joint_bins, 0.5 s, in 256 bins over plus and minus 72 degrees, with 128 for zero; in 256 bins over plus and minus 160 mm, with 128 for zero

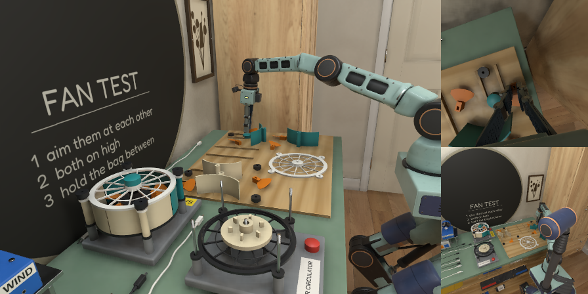R joints 33 67 24 28 -20 81 -19, 677 -319 37, 10 0 -99, -5 -100 0, 13. Torso joints 220. Base. Camera 321 929 442, 35 -87 -36, -94 -35 -6

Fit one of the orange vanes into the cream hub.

121 137 125 95 129 149 123 1 129 128 128 128
